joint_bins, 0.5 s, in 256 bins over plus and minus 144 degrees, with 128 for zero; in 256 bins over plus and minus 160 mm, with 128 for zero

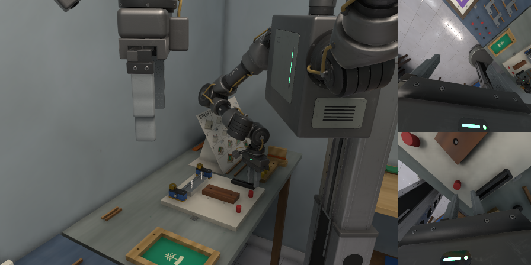R joints 44 34 -122 132 -72 -67 -20, 129 -249 72, 0 0 -100, 48 -88 0, 28. L joints -15 139 16 105 -69 43 127, 429 480 585, 0 0 -100, 0 -100 0, 110. Torso joints 930. Base. Camera 381 856 703, -3 -93 -36, -100 2 2

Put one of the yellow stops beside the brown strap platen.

108 152 146 129 164 128 72 87 128 128 128 127 128 128 127 255 128 128 128 128
